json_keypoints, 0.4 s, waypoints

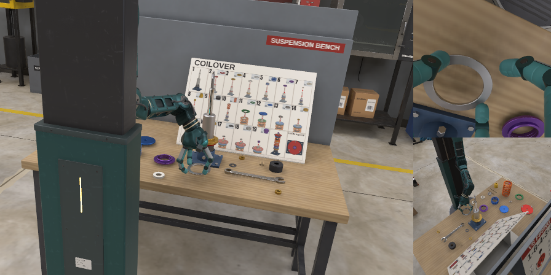R 306 -182 45, 1 0 -100, 12 99 0, 71, tips 0 -49 152, 27 15 150, -45 26 153. Base. Camera -967 -430 692, 92 15 -37, 19 -98 9
{"arm": {"points": [305.2, -182.3, 165.2, 300.6, -227.3, 45.2, 311.2, -137.1, 45.3], "thumb": [0.0, -48.7, 152.4], "index": [26.8, 15.5, 149.6], "middle": [-44.6, 25.7, 152.7]}, "base": [0.0, 0.0, 0.000]}

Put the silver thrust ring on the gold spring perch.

{"arm": {"points": [351.4, -212.8, 301.1, 361.9, -245.8, 180.1, 361.6, -169.9, 183.2], "thumb": [0.0, -36.6, 150.0], "index": [26.6, 15.1, 149.1], "middle": [-27.9, 15.9, 149.7]}}
